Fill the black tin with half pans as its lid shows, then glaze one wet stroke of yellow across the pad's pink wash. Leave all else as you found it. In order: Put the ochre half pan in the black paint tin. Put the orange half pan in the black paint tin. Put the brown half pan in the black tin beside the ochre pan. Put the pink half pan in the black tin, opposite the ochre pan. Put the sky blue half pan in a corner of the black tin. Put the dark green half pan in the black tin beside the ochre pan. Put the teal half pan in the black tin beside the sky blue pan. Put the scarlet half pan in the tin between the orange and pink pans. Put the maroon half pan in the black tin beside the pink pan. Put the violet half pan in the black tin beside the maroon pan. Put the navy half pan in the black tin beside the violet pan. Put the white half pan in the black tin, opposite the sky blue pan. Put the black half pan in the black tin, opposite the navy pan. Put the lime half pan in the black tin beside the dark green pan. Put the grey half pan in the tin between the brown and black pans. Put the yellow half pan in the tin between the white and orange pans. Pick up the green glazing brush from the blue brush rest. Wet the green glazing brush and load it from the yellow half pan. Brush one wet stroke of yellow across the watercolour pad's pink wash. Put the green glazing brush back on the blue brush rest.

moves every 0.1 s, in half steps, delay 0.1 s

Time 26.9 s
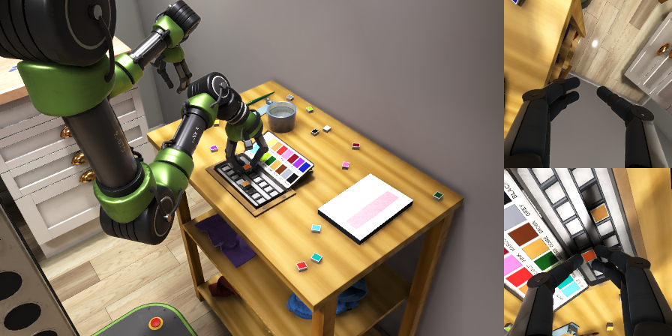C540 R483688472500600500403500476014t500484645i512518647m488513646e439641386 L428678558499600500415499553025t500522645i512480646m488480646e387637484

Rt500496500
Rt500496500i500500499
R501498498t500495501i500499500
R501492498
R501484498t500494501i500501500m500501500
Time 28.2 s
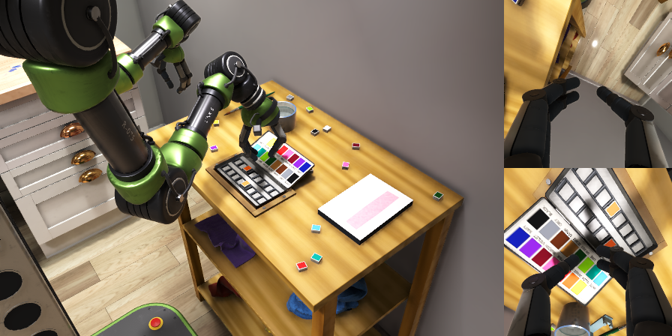C540 R496680473500600494400500508024t500478645i512520646m488520646e446638399 L428678558499600500415499553025t500522645i512480646m488480646e387637484

R564480500491546500500
R564482500490546502500
R564482500490546502500
R564486500490546502500
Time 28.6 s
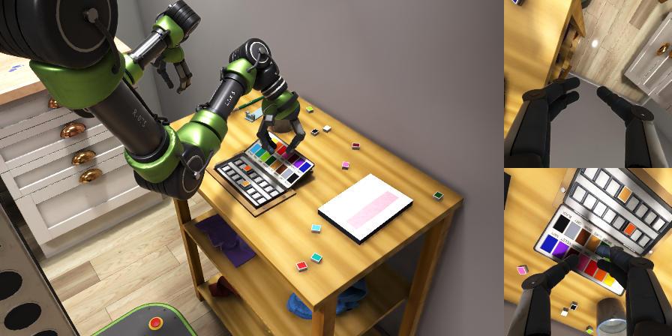C540 R507677473496599488406500535024t500479645i512520646m488520646e454633410 L428678558499600500415499553025t500522645i512480646m488480646e387637484

R564488500490546502500
R563492497492546502500
R559498495491546504500
R556504493493546505500
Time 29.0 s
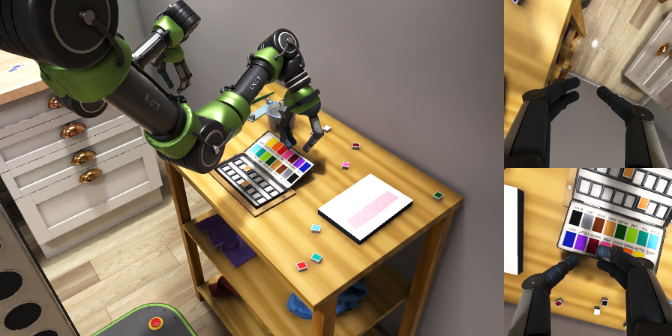C540 R518676473490598485420502560024t500479645i512520646m488520646e463626419 L428678558499600500415499553025t500522645i512480646m488480646e387637484

R552512491493546505500
R548518487493546505500
R542526481493546505500
R533534477494546506500
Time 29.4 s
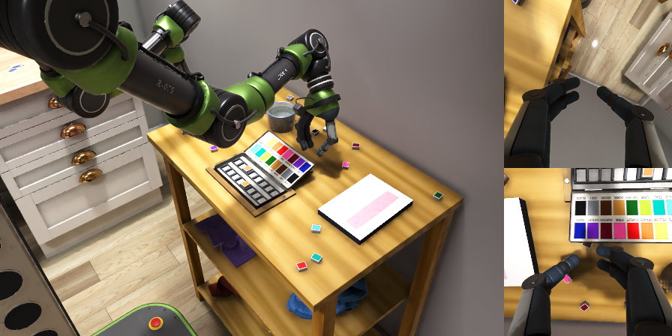C540 R527679472483597484440503580024t500479645i512520646m488520646e474617426 L428678558499600500415499553025t500522645i512480646m488480646e387637484

R522538475495542504500
R513538475497534505500
R505530482498522504500
R501520489
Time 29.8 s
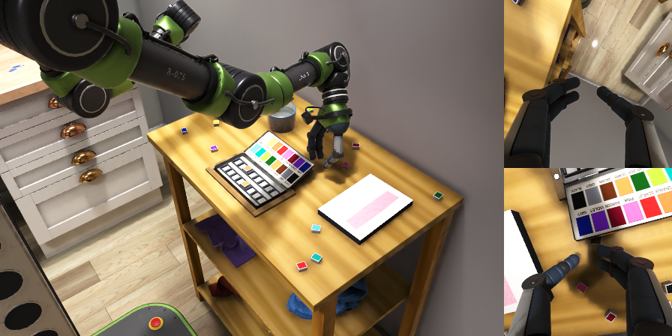C540 R530685468476596486457503590024t500479645i512520646m488520646e480611428 L428678558499600500415499553025t500522645i512480646m488480646e387637484

R498510495
R497506496
hold
hold
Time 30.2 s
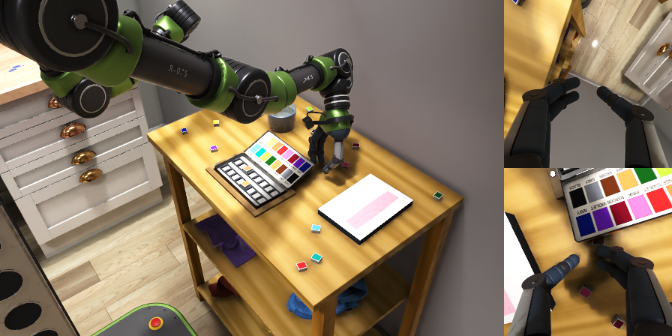C540 R530687468476596486460503592024t500479645i512520646m488520646e482609429 L428678558499600500415499553025t500522645i512480646m488480646e387637484

hold
hold
hold
R492498494
R488500489
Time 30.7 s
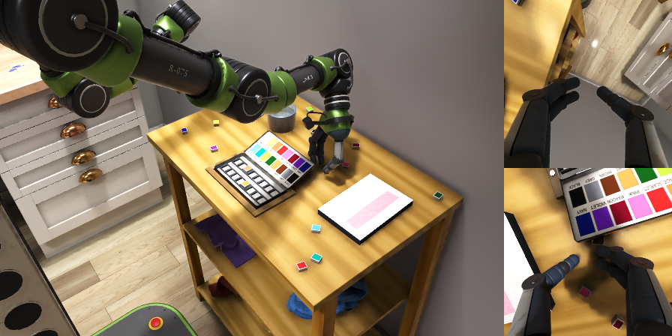C540 R530687468476596486460503592024t500479645i512520646m488520646e482609429 L428678558499600500415499553025t500522645i512480646m488480646e387637484

R484502487
R484502487
R490504490
R492506494
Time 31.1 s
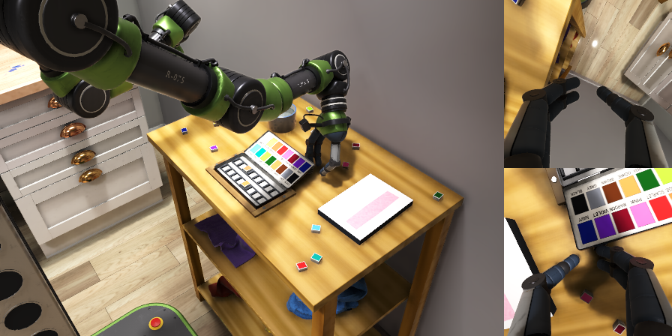C540 R528688466476596486460503592024t500479645i512520646m488520646e480612426 L428678558499600500415499553025t500522645i512480646m488480646e387637484

R497504496
R499504497
R504502497501498498500
R511502501502496496500m500500501
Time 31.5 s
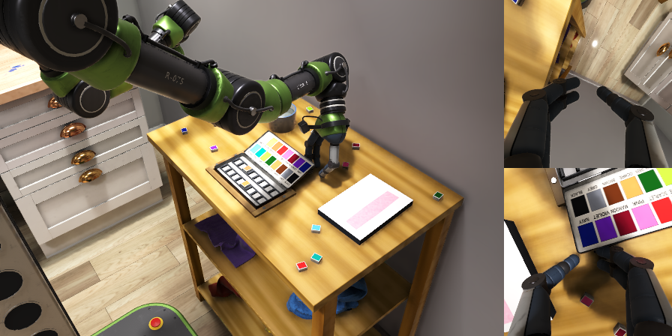C540 R527689466476596486460503591024t500479645i512519646m488520646e480613426 L428678558499600500415500553025t500522645i512480646m488480646e387637484

R521500502505494496500
R531500505505492496500i500502501
R537500506507490495500
R536500508507488495500i500502502
